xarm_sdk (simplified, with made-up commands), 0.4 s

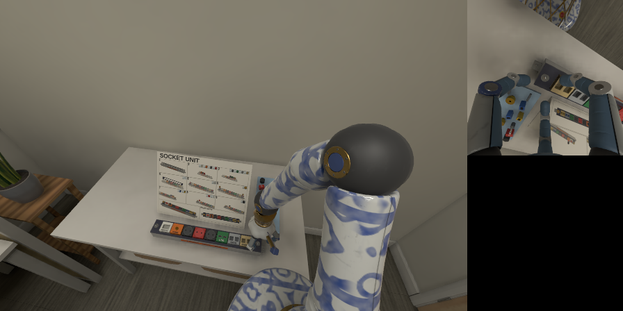R 332 118 95, 0 0 -100, 3 100 0, 54, tips 0 -35 144, 30 17 144, -30 17 144. Base. Camera 22 165 812, 72 12 -69, 16 -99 0
arm.set_servo_cartesian([331.9, 118.2, 94.7, -179.9, -0.1, 178.0])
arm.set_gripper_position(321)
arm.move_thumb(0.0, -35.3, 143.9)
arm.move_index(30.1, 17.2, 143.7)
arm.move_middle(-30.1, 17.3, 143.8)
base.move(0.0, 0.0, 0.0)

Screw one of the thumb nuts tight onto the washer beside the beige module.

arm.set_gripper_position(850)
arm.move_thumb(0.0, -82.0, 147.0)
arm.move_index(71.1, 41.2, 146.7)
arm.move_middle(-71.1, 41.3, 146.8)
